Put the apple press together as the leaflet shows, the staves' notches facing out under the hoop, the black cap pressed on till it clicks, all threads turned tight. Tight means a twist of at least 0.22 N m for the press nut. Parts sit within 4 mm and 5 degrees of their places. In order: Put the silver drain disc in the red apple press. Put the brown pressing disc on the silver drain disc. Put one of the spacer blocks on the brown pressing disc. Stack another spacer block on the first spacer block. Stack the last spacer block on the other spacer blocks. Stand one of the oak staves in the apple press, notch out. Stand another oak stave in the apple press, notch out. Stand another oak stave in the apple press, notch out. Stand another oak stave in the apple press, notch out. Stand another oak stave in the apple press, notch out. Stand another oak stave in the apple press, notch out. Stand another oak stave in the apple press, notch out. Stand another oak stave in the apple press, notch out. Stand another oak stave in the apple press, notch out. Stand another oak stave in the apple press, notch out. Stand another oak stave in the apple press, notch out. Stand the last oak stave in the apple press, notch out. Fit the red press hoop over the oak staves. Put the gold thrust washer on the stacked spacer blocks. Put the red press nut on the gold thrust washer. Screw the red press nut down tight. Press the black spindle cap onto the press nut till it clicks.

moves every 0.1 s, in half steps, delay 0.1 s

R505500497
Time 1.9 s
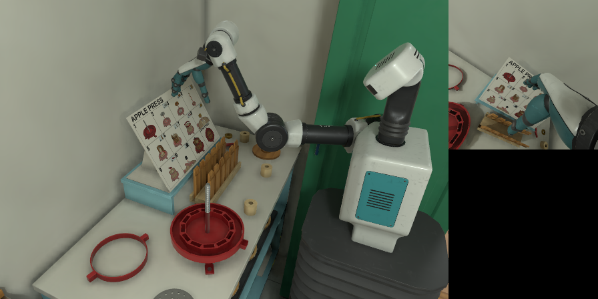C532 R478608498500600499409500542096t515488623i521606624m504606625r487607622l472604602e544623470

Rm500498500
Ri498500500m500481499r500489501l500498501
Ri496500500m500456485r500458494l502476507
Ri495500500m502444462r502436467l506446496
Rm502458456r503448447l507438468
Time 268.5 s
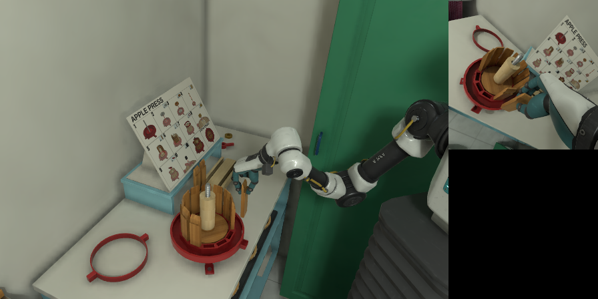C532 R522665450501600503409500541007t515536625i524557626m506558625r490540561l480537557e604668452

R452524456498502502500
R463522482498502502500
R481520492498502502500
hold
hold
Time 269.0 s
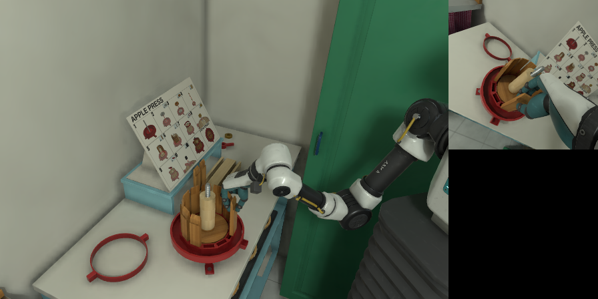C532 R513671438500600500409500542007t515536625i524557626m506558625r490540561l480537557e600669435

R502500498
hold
hold
R502502498
R500504500500502500500
R498506502500504500500
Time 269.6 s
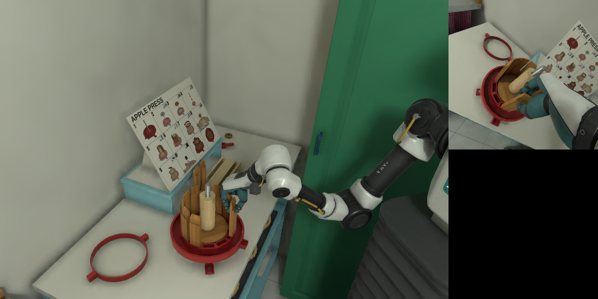C532 R513671438500600500409500542007t515536625i524557626m506558625r490540561l480537557e600669435

R498506502500504502500
R498506502500504502500
R498506502500504502500
R498506502500504502500
R498508500
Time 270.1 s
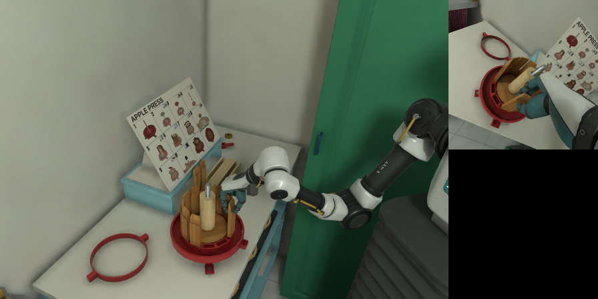C532 R511673439499600499411500545007t515536625i524557626m506558625r490540561l480537557e600669436

R500510498
R502510498
R502510498
R502512498
R502512498
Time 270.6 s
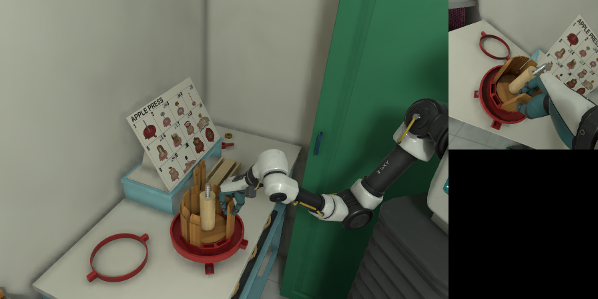C532 R511675439499600499411499546007t515536625i524557626m506558625r490540561l480537557e601669436

R502514498
R502514498
R502514498
R502512498
R502510498
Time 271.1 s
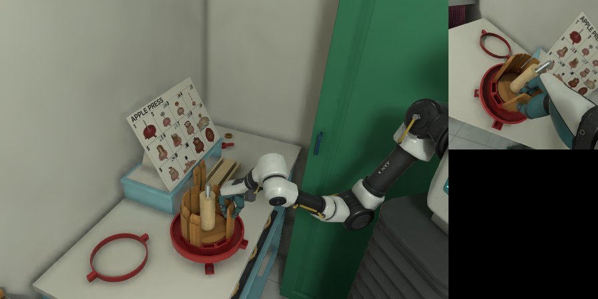C532 R511678439499600499411499546007t515536625i524557626m506558625r490540561l480537557e603670436

R502508498
hold
Ri498490496l500499500
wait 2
Rt502514495i499494498m500494497
Rt500501500i500499500m500499500l500501500
Rt500498500i500502500m500502500
Rt500496500i500504500m500504500
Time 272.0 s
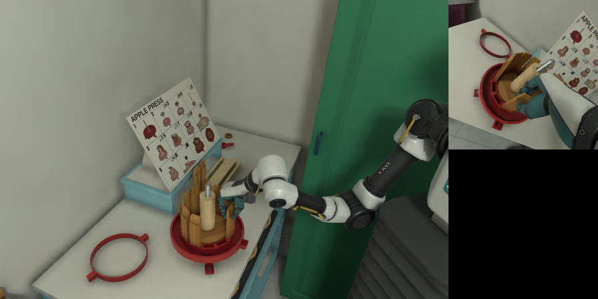C532 R511679440499600500411499546008t515536625i525558626m506559625r490540561l479536557e603670436

Rt500492499i500510499m500509499r500500502l501501501
Rt500491499i499510499m500509499
Rt500494500i499506500m500505500r500500503l500502502
Rr500500504
Rr500500504l500501502
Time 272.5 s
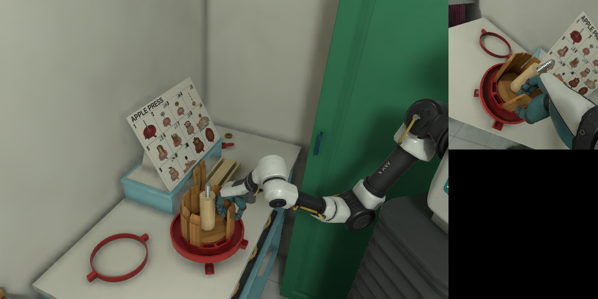C532 R511679440498600500411499546028t515526624i524568626m506568625r490540562l479538558e603670436

Ri500499500m500499500r500500505
Rt500501500r500501505
Rr500501505
hold
R503508496
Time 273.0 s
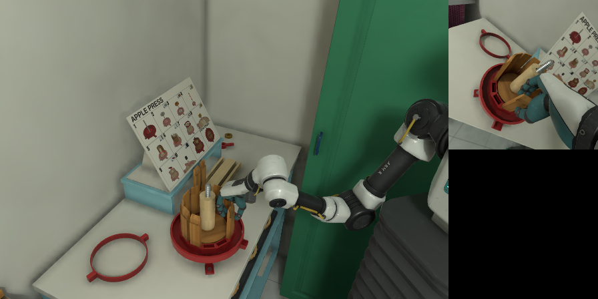C532 R511678440498600500411498546026t515526625i524568626m506567625r490540567l479539560e603670436

R503498496
R502478498r500500501
R503452505
R503430515r500500498
R506432540
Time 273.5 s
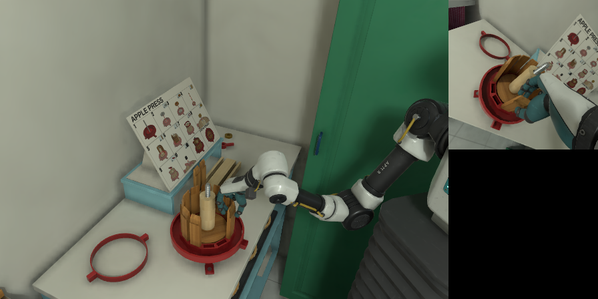C532 R511672440499600499411499546026t515526625i524568626m506567625r490540569l479539560e599668437

R511446578r500500498
R507472609500498498500r500500498
R496488626
R475502624500498500500
R459514614500498500500
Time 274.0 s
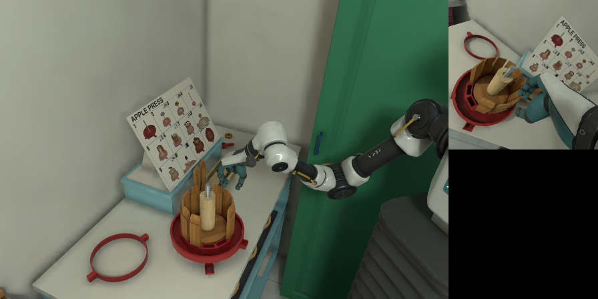C532 R511663463499600500411500545026t515526625i524568626m506567625r490540566l479539560e599657474

R448522610
R443528611500498500500
R443530611
R445534611502498502500
R448534608502498502500
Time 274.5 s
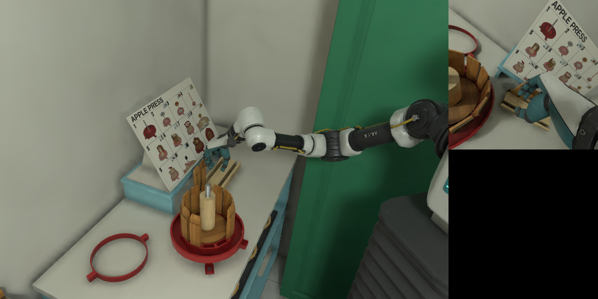C532 R499668489501600499410501543026t515526625i524568626m506567625r490540566l479539560e597645488

R453534601
R461530582502498500500
R473524556
R483516533
hold
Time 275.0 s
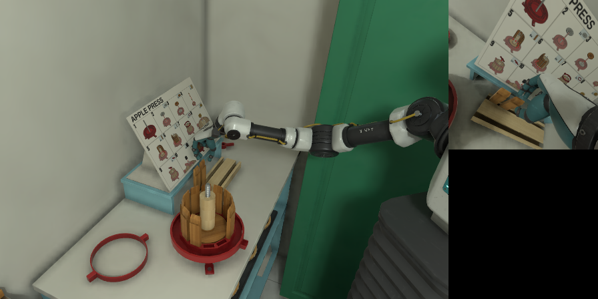C532 R487676513501600499409501542026t515526625i524568626m506567625r490540566l479539560e587640484

hold
hold
hold
hold
R500516498
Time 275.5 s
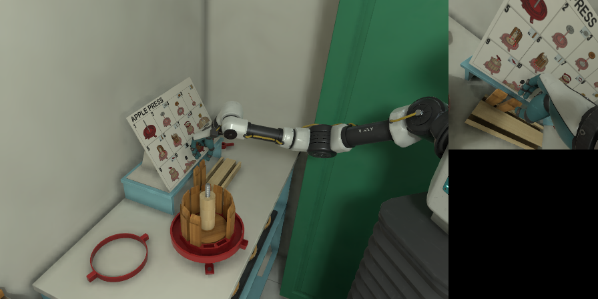C532 R487676514500600500409500542026t515526625i524568626m506567625r490540566l479539560e587640484

R502532498
R503550496
R502554498
R502548498
R502534498
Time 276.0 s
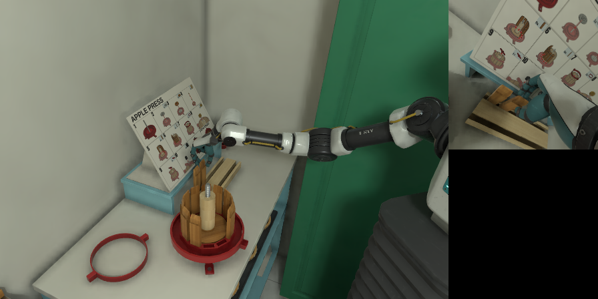C532 R486686514501600500409501542026t515526625i524568626m506567625r490540566l479539560e586643481

R502518498
hold
hold
hold
R503500496t500506500i500493500m500495500
hold
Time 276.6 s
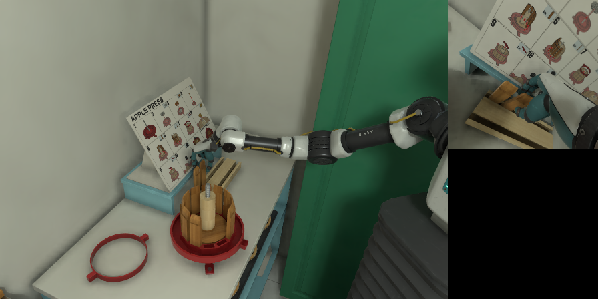C532 R486689514500600500409500542024t515527625i524566626m506566625r490540566l479539560e586643480

Ri500493500m500495500
Rt500505500i500493499m500495500
Rt500505500i500493500m500495500
Rt500505500i500494500m500495500
Rt500500499i499499500m500495500
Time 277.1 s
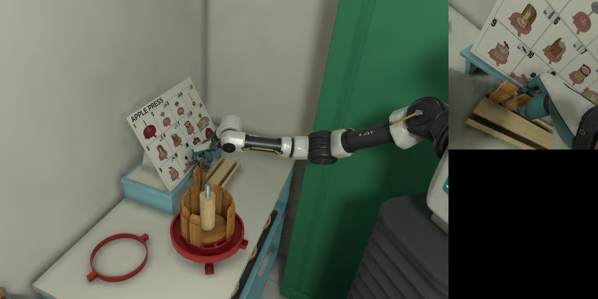C532 R486689513500600500409500542010t515534625i525557626m506559625r490540566l479539560e586643480

Rt501506498i499495498m500498499
Rt502516495i498492497m500496497r500500498l500501498
Rt503524491i498488495m500493495r500500497l501500497
Rt503526490i497487495m500491495l501500497
Rt503524491r500500497l501500497
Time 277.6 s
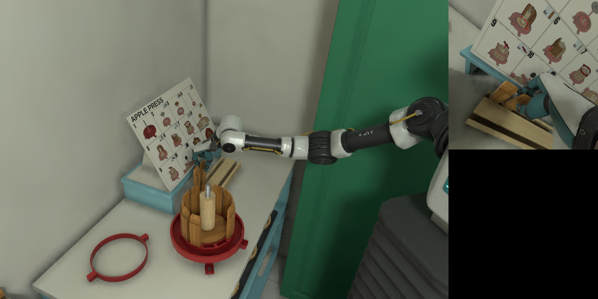C532 R486689513500600500409500542007t515535624i525556626m507558625r490540564l479539557e586643480

Rr500500497
Rl502498500
Rl501498501
Rl501498501
Rl501499501
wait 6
R503480496
R505460497
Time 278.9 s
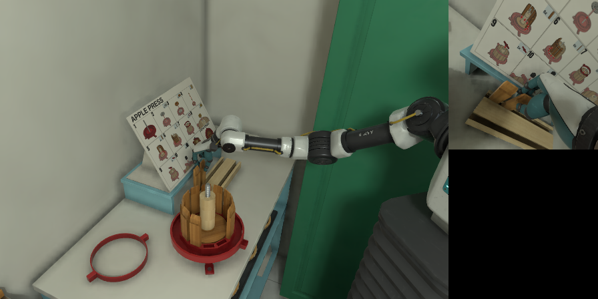C532 R486689513500600500409500542007t515536624i525556626m507558625r491540561l481537557e586643480

R512448490502502500500
R527456477
R550464453506506499500
R570470434509508498500
R586474417509510496500
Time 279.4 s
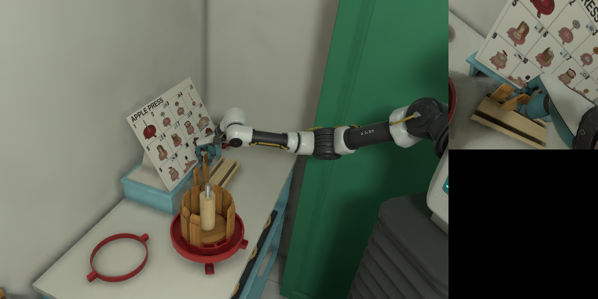C532 R493679507500600503411499545007t515536624i525556626m507558625r490540561l481536557e597644488

R594472408507510495500
R591472400507510495500
R582472394505510497500
R570474383498508498500
R559476377494508501500
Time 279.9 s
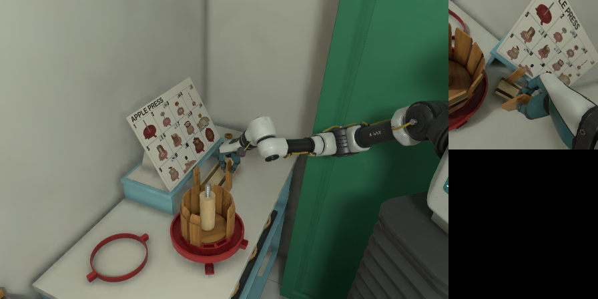C532 R515671485502600509415497552007t515536624i525556626m507558625r491540561l481536557e609650489

R542476372489506502500
R528476369487504504500
R517478365483502505500
R508480365480502506500
R501482364480504508500
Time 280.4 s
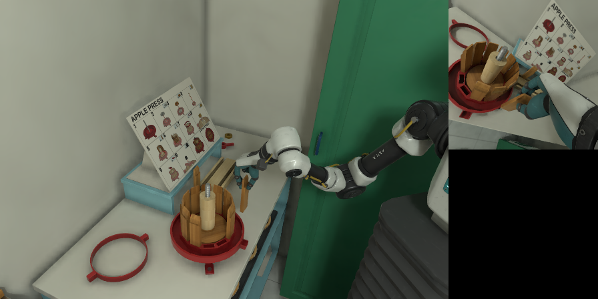C532 R523665453499600498417500556007t515536624i525556626m507558625r491540561l481536557e605669450

R493486372482508507500
R463504401494524501500
R430524441507540493500
R418534473514546491500
R428532494514540491500
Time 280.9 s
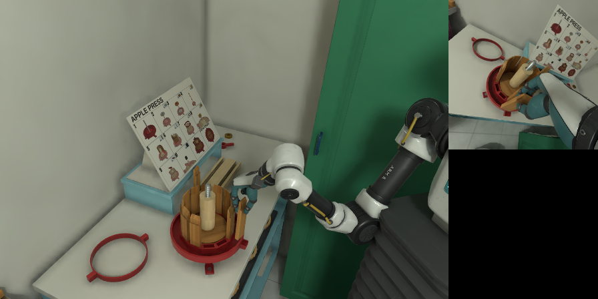C532 R514666429497600494430502571007t515536624i525556626m507558625r491540561l481536557e596664417

R455526503511526494500
R481520504507512497500
R498514502502504500500
hold
R502502498
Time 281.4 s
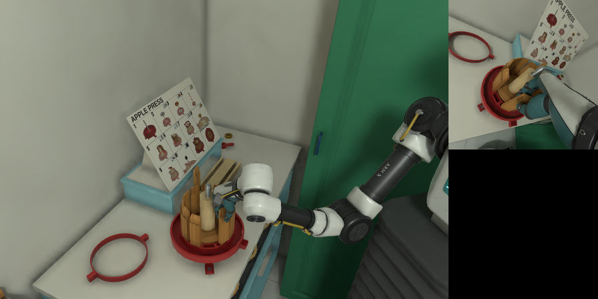C532 R506671430500600500442500582007t515536624i525556626m507558625r491540561l481536557e590661416

hold
hold
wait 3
R502502500500502500500
R500504500500504502500
R500504502500506502500
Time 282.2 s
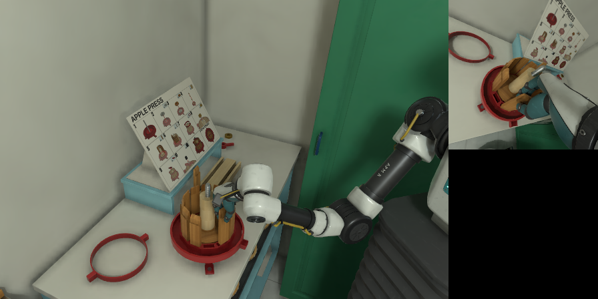C532 R505671430500600500443500582007t515536624i525556626m507558625r491540561l481536557e590661416

R500504502
R502504502500504500500
R500504502500504500500
R500504502500504500500
R500502502500504500500
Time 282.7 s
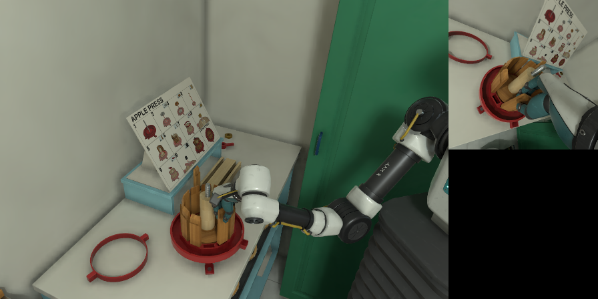C532 R505672431500600500446500584007t515536624i525556626m507558625r491540561l481536557e590661417

R502504502500504502500
R502504502500504502500
R502506500
R500508498500502500500
R502510498
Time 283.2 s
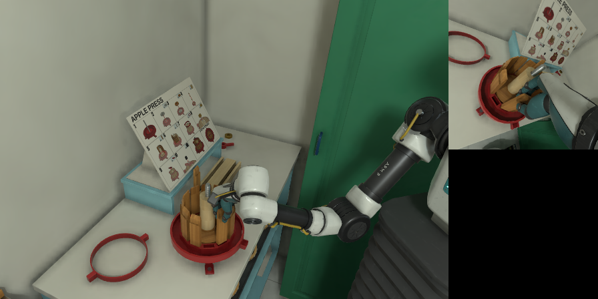C532 R504674431499600500449500586007t515536624i525556626m507558625r490540561l481536557e590661417

R502512498
R502510498
R502512498
R502512498
R502512498
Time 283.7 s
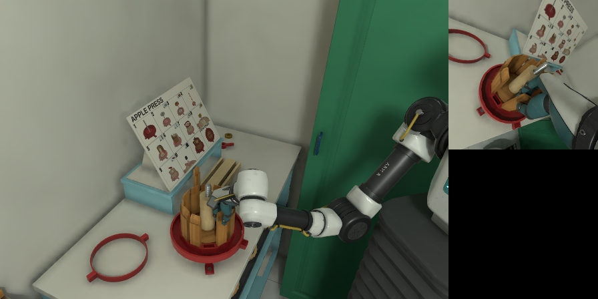C532 R504676431499600500449500586007t515536624i525556626m507558625r491540561l481536557e591662418

R502512498
R502512498
R502512498
R502510498
hold
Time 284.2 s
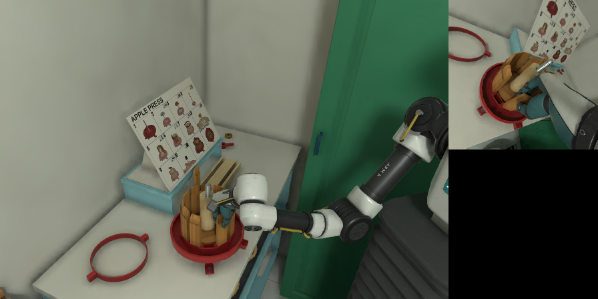C532 R504679431499600500449500586007t515536624i525556626m507558625r491540561l481536557e591662418

Rl500499501
Ri497490496
hold
Rt503521492i498491497m499491496
Rt501509497i499495498m500496498
Rt500499500i501500500m500501500
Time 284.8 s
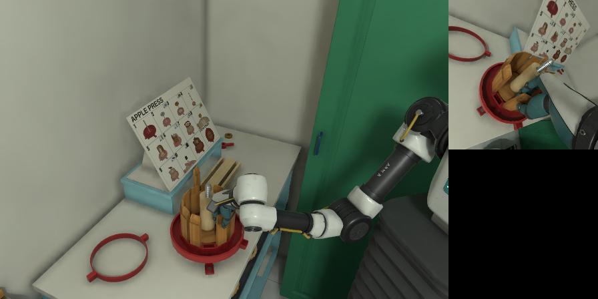C532 R504679432499600500449500586007t515536624i525557626m507558625r490540561l480535557e591662418

Rt500497500i500502500m500502500
Rt500496500i500504500m500504500
Rt500491500i501513500m500510500r500500502l500501501
Ri499510499m499508500r500500503l499502502
Rt500495500i499506499m499504500
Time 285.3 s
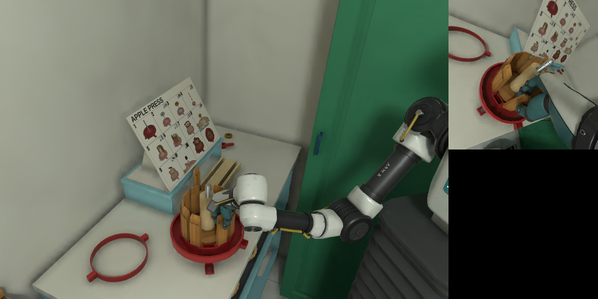C532 R504679432499600500449500586026t515527625i525567626m507567625r491540562l479536558e591662418

Rr499500504l500502502
Ri499499500r499500504l500502500
Rt500501500r499500505l500502500
Rr500500505l500501500
Rr500501505
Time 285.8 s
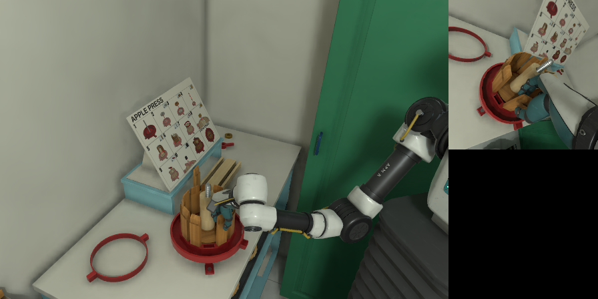C532 R504679431499600500449499586027t515526624i524567625m506568625r490540565l478539559e591662418

R504506499
hold
Rr500501502
hold
R504492499r500500501
R504468499
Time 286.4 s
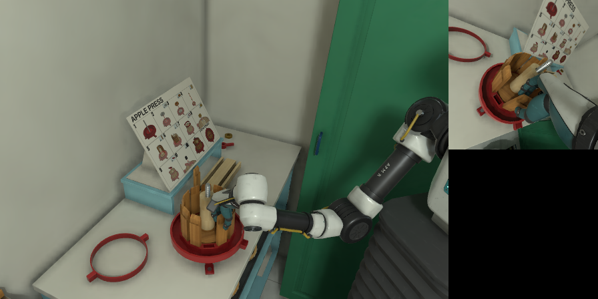C532 R504678431499600500449499586026t515526624i524567625m506567625r490540568l479539560e591662418

R509442506500496502500r500500499
R516426513504488503500r500500498
R531436541508474502500
R542456576514460501500
R526480605513462498500r500500499
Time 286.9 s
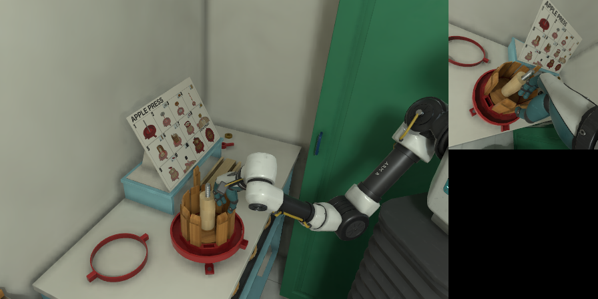C532 R509664440498600505436495576026t515526624i524567625m506567625r490540567l479539560e591664424

R491490617507472495500
R460498620504482493500
R450504619502486492500
R448512616499486496500
R446518616496482497500
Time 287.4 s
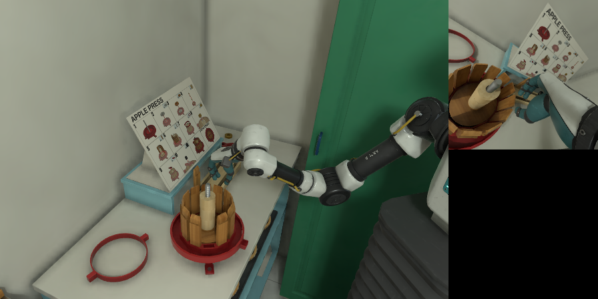C532 R501664469502600508422496563026t515527624i524567625m506567625r490540566l479539560e588658458

R443530613494480499500
R442538609493478503500
R444542599493478505500
R448542590493478505500
R455534571493484505500
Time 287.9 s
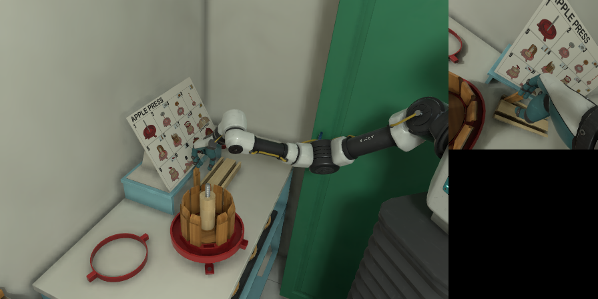C532 R486672496501600502412500547026t515527624i524567625m506567625r490540566l479539560e585646475

R468526549495488503500
R483516525
hold
hold
hold
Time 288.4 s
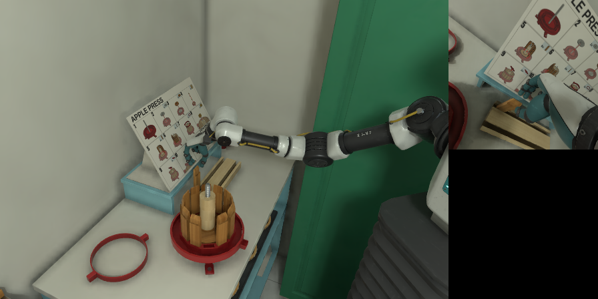C532 R481676503500600500409500542026t515527624i524567625m506567625r490540566l479539560e581643476

hold
R502500498
hold
R502512498
R502526498
R502544498
R502554498
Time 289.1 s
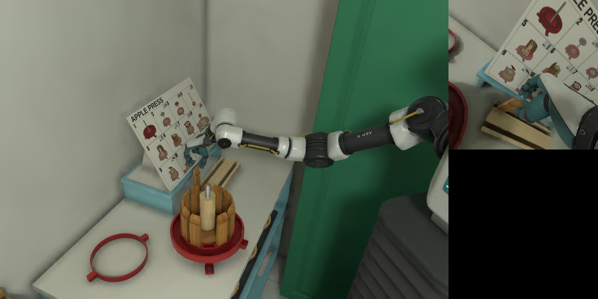C532 R481679503500600500409500542026t515527624i524567625m506567625r490540566l479539560e582644474

R503552496
R505540497
R502522498
hold
R502502498
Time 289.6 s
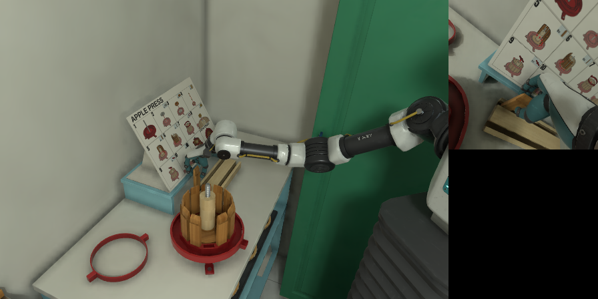C532 R481689503500600500409500542026t515527624i524567625m506567625r490540566l479539560e582646472

hold
hold
Rt500505500i500495500m500496500
R502500498
Rt500505500i500495500m500496500
Rt500505500i500495500m500496500
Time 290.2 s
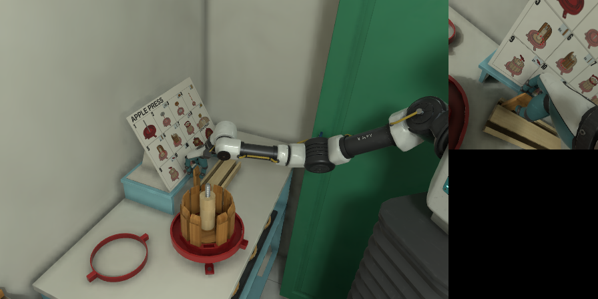C532 R481689503500600500409500542017t515531624i524563625m506564625r490540566l479539560e582646472

Rt500505500i500495500m500496500
Rt500505500i500495500m500496500
Rt500505500i500494500m500495500
Rt500500499i500499499m500495500
Rt501506498i499497499m500499499
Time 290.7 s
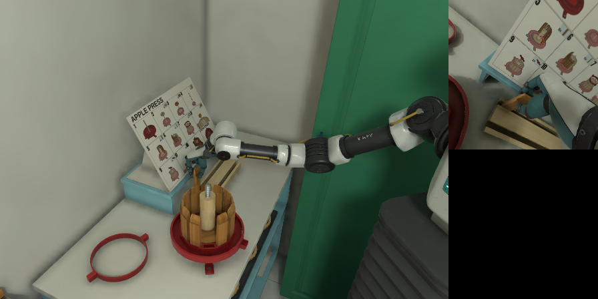C532 R481689502500600500409500542009t515534625i524558626m506558626r490540566l479539560e582646472

R502502498t502516494i498494497m499496497r500500497l500500498
Rt503524491i498489496m499493496l501500497
Rt503524491i498488496m499491496r500500497
Ri498488495r500500497l501501497
Rt503522491l502498500
Rm500490495l502498500
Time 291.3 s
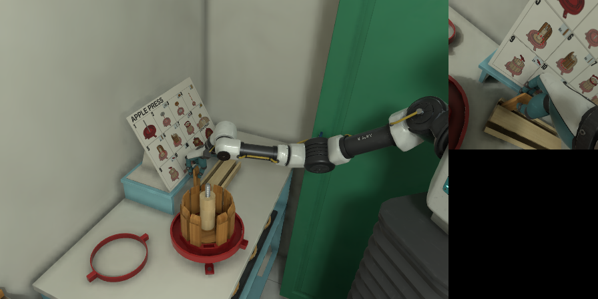C532 R481689502500600500409500542007t515537624i524558625m506559625r490540562l480538556e582646472

hold
Rl501498501
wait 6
R502478498
R503458496
R505444487
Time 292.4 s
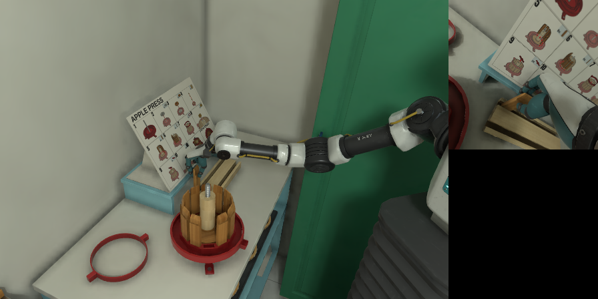C532 R481685502500600500409500542007t515537624i524558625m507559625r490540562l480536557e582645473

R509444473
R516438452
R521436435
R519446434500498500500
R514460452
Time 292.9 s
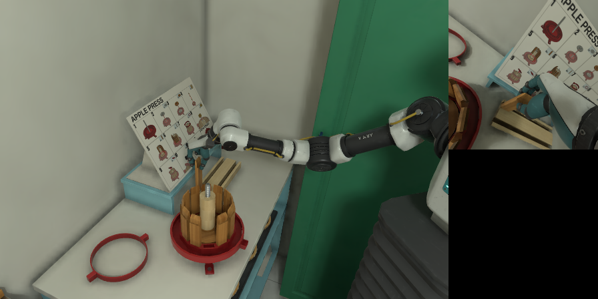C532 R484672492500600501409499542007t515537624i524558625m507559625r490540562l480536557e584646475

R509480475
hold
hold
R502500498
hold
B500504497
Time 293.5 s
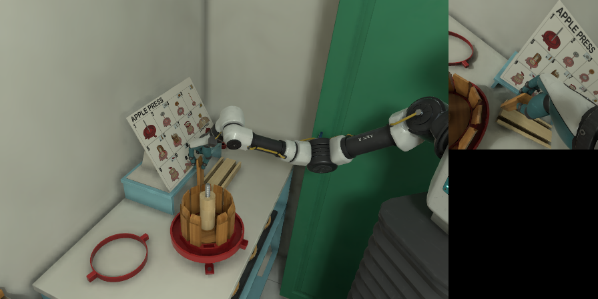C532 R485668488500600500409500542007t515537624i524558625m507559625r490540562l480536557e584647474

B502516487
B504532473
B507545461
B509553455
B509552455
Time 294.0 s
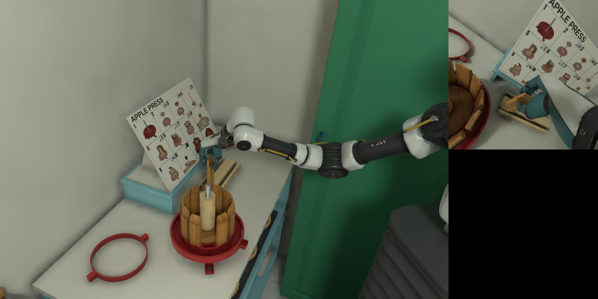C532 R499667486500600501414499551007t515537624i524558625m507559625r490540562l480536557e595647463

B507545461
B505531472
B502515487
hold
hold
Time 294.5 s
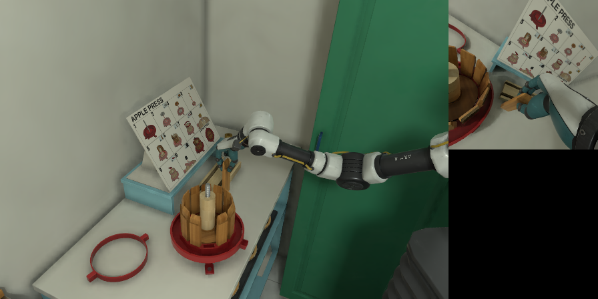C532 R508668486500600500418500557007t515537624i524558625m507559625r490540562l480536557e603647454

hold
hold
hold
hold
hold
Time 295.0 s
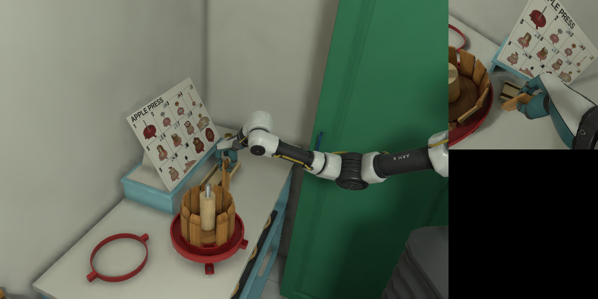C532 R508668485500600500418500557007t515537624i524558625m507559625r490540562l480536557e602647453

hold
hold
R507482487500502502500
R513460476501504504500
R523432464500506508500
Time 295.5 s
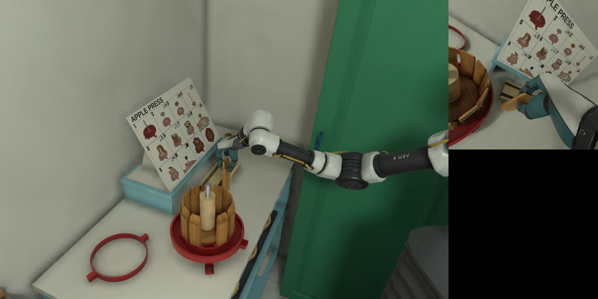C532 R509664483498600500419499558007t515537624i524558625m507559625r490540562l480536557e603647454

R528414452500508510500
R529402438500510512500
R521404427498512510500
R506418407496512507500
R487438391495512505500
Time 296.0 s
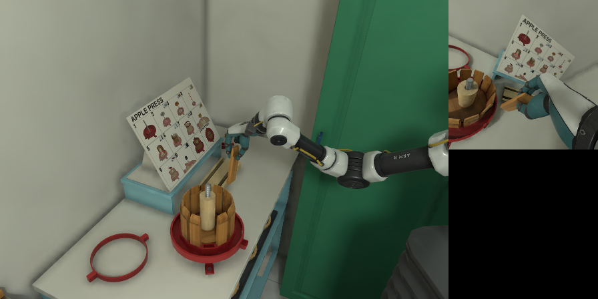C532 R514642468489599500425492565007t515537624i524558625m507559625r490540562l480536557e601648451

R469466380494512501500
R455484377493510496500
R449498376493510495500
R449502378493510495500
R450514382493516495500
